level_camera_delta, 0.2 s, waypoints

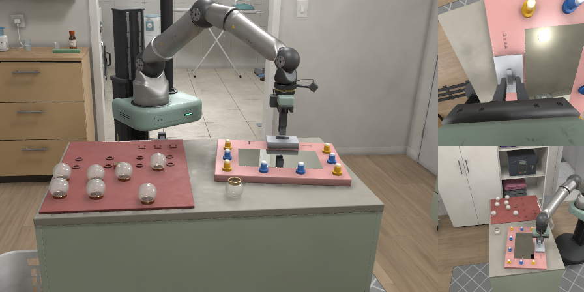R 215 484 1443, 1 100 0, -2 0 -100, 19. Base. Camera 563, 1 35 94, 100 -3 0

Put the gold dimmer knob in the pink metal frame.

R470488473500500500503 B500500500
